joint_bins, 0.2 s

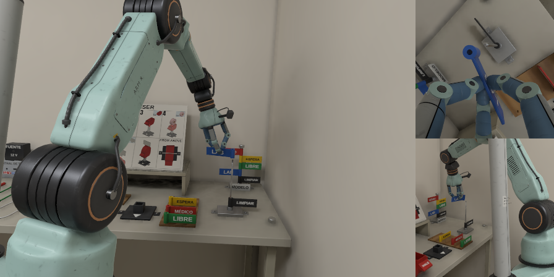R joints -18 21 84 -25 62 -113, 539 91 224, 19 -28 -94, -76 57 -32, 0, tips 0 -7 145, 8 5 146, -6 1 144. Torso joints 221. Base. Camera -239 -379 407, 82 55 -16, 56 -83 4

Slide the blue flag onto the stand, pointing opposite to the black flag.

129 130 123 126 139 99 37 128 128 128 128 128 128 128 128 128 128 128 128 128
